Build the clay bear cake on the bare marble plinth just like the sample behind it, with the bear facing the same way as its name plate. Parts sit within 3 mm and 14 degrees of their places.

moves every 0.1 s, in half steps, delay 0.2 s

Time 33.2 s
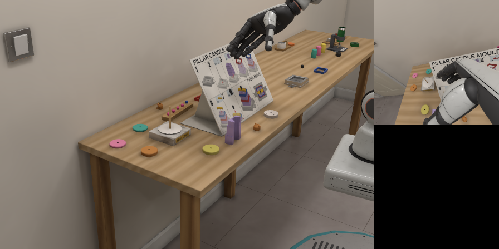C526 R553605620457563435433525570136t521485675i530648677m506649678r482650673l460647646e674554562

hold
R493496507501506499500
R481490518503514500500
R467484527504522498500
R458480534506528497500
R455480540508534497500
R456480541508538497500
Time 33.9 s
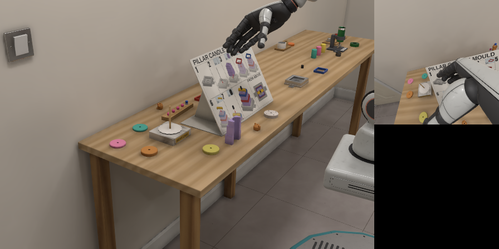C526 R548603625450565442442525578136t521484675i530648677m506649678r482650673l460647646e675554563

R461482540510538498500
R466488540510538498500
R475494539510538498500
R480498539510538498500
R484500535510538498500
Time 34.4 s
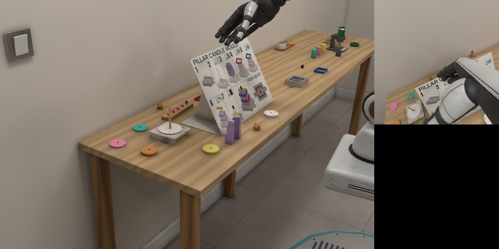C526 R536599637437570467473520594136t521484675i530649677m506649678r482650673l460647646e675553568

R487506529508538497500
R487510523508536497500
R485510519508536497500
R485512513508538497500
R483514506508538497500
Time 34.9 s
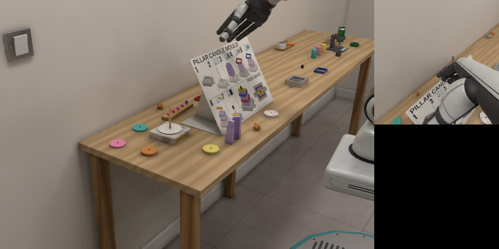C526 R532601647432574495507513599136t521484675i530649677m506649678r482650673l460647646e672552574

R482516499508538497500
R480518495508538497500
R479518494508536497500
R479516494508534497500
R483514495506530497500
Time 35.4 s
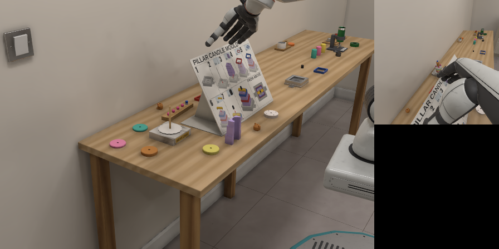C526 R527605649438575525542505591136t521484675i530649677m506649678r482650673l460647646e659551580

R487512496504522498500
R496508499503514500500
R500504500
R503500500500500500500
hold
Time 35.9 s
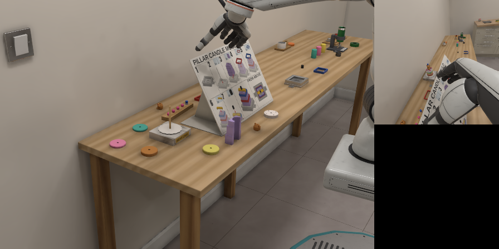C526 R524608649447574540560500580136t521484675i530649677m506649678r482650673l460647646e643553581

R503498500
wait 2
R504498501
hold
R504498501
hold
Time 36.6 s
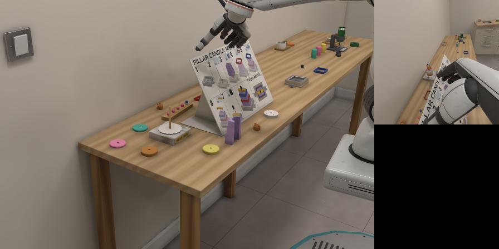C526 R524608648446574540560500580136t521484675i530649677m506649678r482650673l460647646e643553581

hold
R501498501
Ri498500500m500488500r500497501
Ri496500500m500458491r500465500l501486506
Ri493500500m501427462r501423476l505444506
Ri494500499m503433438r503418439l510414476
Rm504461441r504450425l508430440
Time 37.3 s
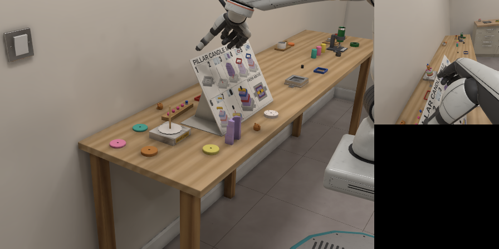C526 R524608649446574540560500580127t521485675i527648677m505618673r482626674l461637650e643553581

Rm502487467r502485449l504467438
Rm500497488l501496464
Rm500499497r500501496l501500492
R501500496t500503501i499499500r500500498l501501496
R496510480500498500500t500508501i499493500
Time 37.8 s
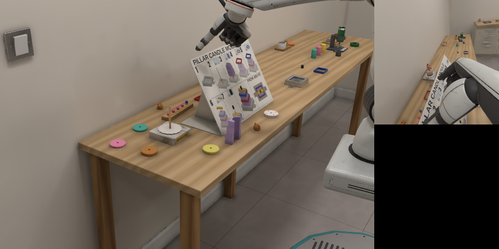C526 R524608649446574540560500580097t521484675i522643678m509562606r486557595l469554588e643553581

R491522462500496500500t500511501i500492499l500501497
R485532443500496500500t500512500i500492499
R480538430500494500500t500512500i500492499
R474546425499494499500t500512500i500488500
R473550423499494499500t500513500i500488500
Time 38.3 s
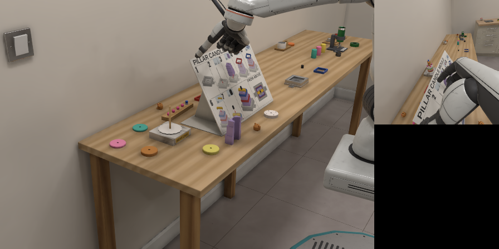C526 R521613639446574539558500581078t522498677i521632678m509562606r486557594l469555585e642553580

R470554421t500512500i500487500
R470554423500496500500t500511500i500488493
R467554426497496500500t500509498i500491493
R466556428497496500500t500509492i500496493
R463558431t500505498i500496499m500500499l501500499
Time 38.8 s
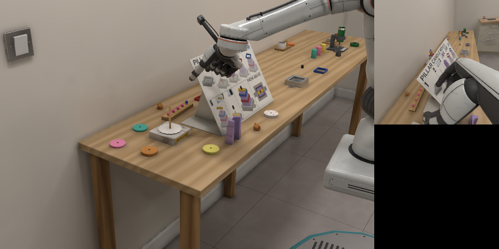C526 R513628617445575537555499583048t522517677i522610674m509562606r486557594l469555585e633556577

R460560434499496501500t500511501i501487496m500500496r500501497l501501497
R456562438497494500500t500497505i500500499m500500499r500500501l501500500
R454562441t500496502m500500501r500500501l500500501
R451560447500496500500t500497495
R447562448500494500500t500505496i500498499
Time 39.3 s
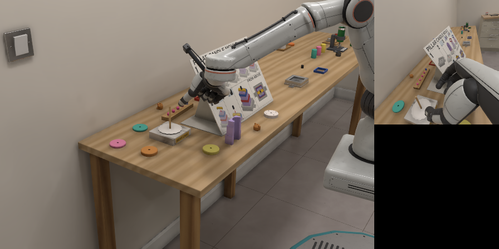C526 R501645598444575535553499585036t522525676i522603669m509562604r486557593l470555584e618562570

R444564451t501513499i502488497m500500496r500501496l501501497
R443562456497496500500t500498499i500501500m500500501r500500501l501500500
R446558458497494500500t500499497i500503501m500500501r500500501
R452552464t498494495i499508502
R462542470t499497497
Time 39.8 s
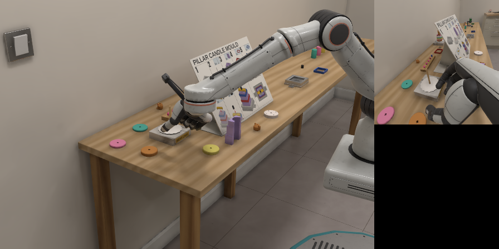C526 R486663584444576534551499586033t522528672i522603668m509562604r486557593l470556584e600576561

R471528479499496501500t500498498
R485512489
hold
hold
hold
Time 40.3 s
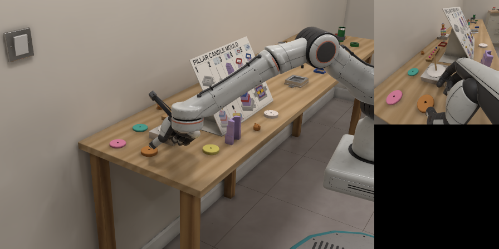C526 R478672578444576533549499587039t522525668i522608669m509562605r486557594l470555585e592587557

hold
hold
R501496501
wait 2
R500500503
R490512507
R479524511
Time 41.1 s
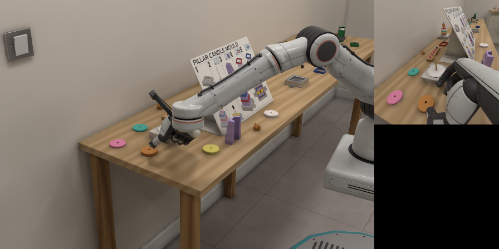C526 R477671578443576532549500587039t522525668i522608669m509562605r486557594l470555585e592587557

R472536512
R472536512
R478532512
R485526511
R492520506
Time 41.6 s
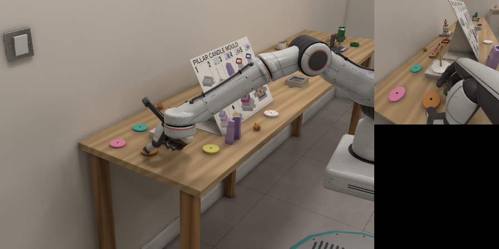C526 R471679581444576532549499587039t522525668i522608669m509562605r486557594l470555585e586594557

R497512503
R501506501
hold
hold
R500500503t499502496i500498495
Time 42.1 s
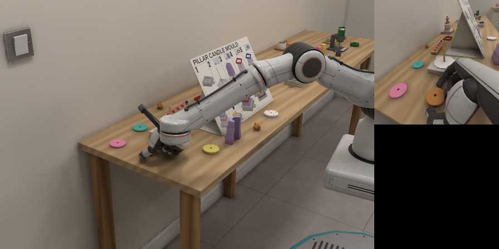C526 R469684582443576532549500587038t522525668i522608669m509562605r486557594l470555585e584599558

R497502503t500505491i501496491
R496504504t501505491i501496491
R497504503i500498497
Rt500502503i500497502m500500499r500500499l500500499
R501496501t499504504i501493502m500500495r500500496l500500496
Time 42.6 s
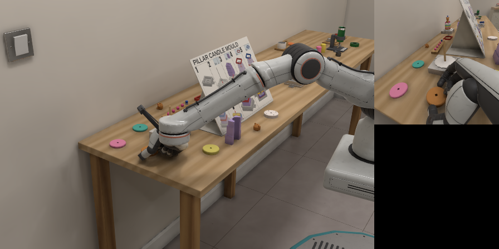C526 R468685583443576532549500587033t522529660i522605661m509562605r486557594l470555585e583600558

R503484500t499508502i501490500l501500496
R504474501t500509500m500500495r500500496l501501496
R512460508t501510496i501491496m500500496r500500496l501501496
R520450516m500500496r500500496
R537444528499498501500m500500496r500501496l500501497
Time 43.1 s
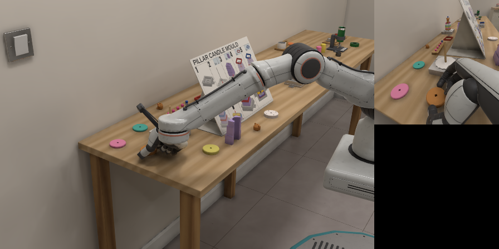C526 R468683583443576532549500587032t521529663i522603663m509562600r486557590l470556581e584599558

R551442539m500500496r500501496l500501497
R560438547500496500500m500500496r500501496l500501497
R564438551501492499500m500500496r500501496l500501497
R566438555501490499500m500501496l500501497
R565440557500490500500r499502498l500501498
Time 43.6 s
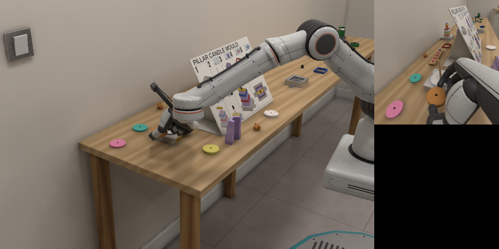C526 R478668591442575530546500589032t522529661i522603662m509562593r486558583l470558575e595581564

R562444554500490500500
R554450547501494499500
R544458538501496499500m500501499r500502499
R532468530
R519482518500500500500
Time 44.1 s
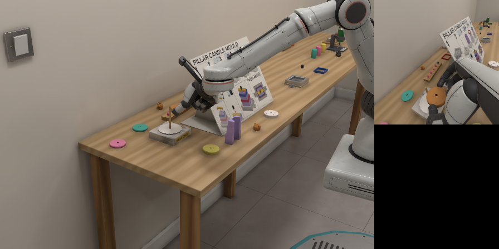C526 R494653605439575524537500593033t522529661i522603662m509563589r486560580l469559573e616563572

hold
hold
hold
hold
hold
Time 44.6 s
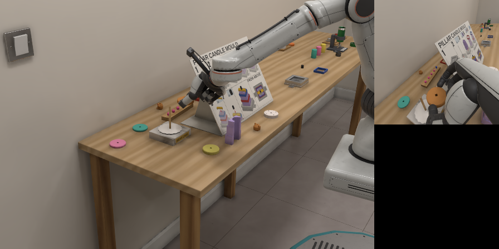C526 R498649609439575523536500593033t522529661i522603662m509564589r486561579l469559572e622560574

R481500509
R460504517500502500500
R448508521
R450506519500502500500
R462506517
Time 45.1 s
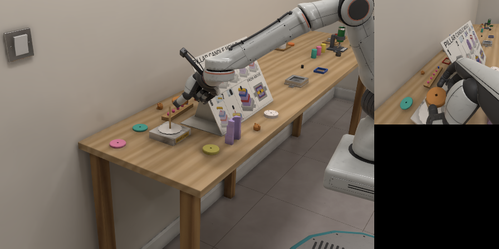C526 R492650611439576524537500593033t522529661i522603662m509564589r486561579l469559572e617562574

R478510512500502503500
R493512505
R500512500
R503512500500500500500
R503512500
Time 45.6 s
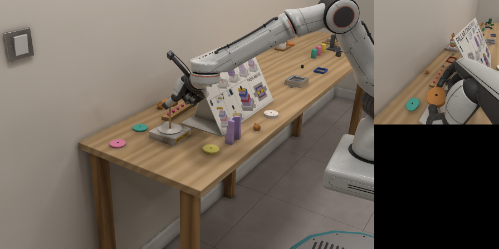C526 R484654614440576525538500592033t522529661i522603662m509564589r486561579l469559572e609567575

R503520500
R503532500
R501542501
R501550501
R503552500
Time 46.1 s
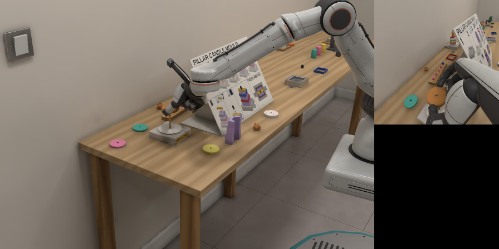C526 R484660614440576525538500592033t522529661i522603662m509564589r486561579l469559572e607569575

R503552500
R503544500
R504534501
R504522501
R503518500
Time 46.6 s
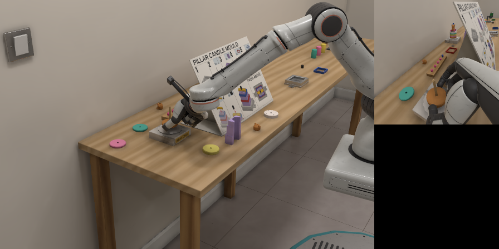C526 R484674614440576525538500592033t522529661i522603662m509564589r486561579l469559572e601574574

R501508501
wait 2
R503498500t501507499i501494499
R506494500t500502500i500498500
R508490500t500500501i500500501
R511482497t498500502i499501503
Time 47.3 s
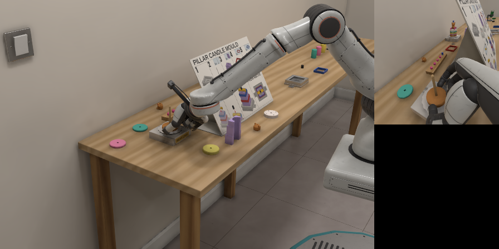C526 R484677614440576525538500592033t522529661i522603662m509564589r486561579l469559572e600575574

R513466495t499499504i500502504
R515450495t499500503i500502504
R527434492t501499502m500498507r500498506l500500504
R536426487500498500500t500498501i499501501m500497510r500498505l500498505
R529424486499490499500m500499512r500497509l501497508
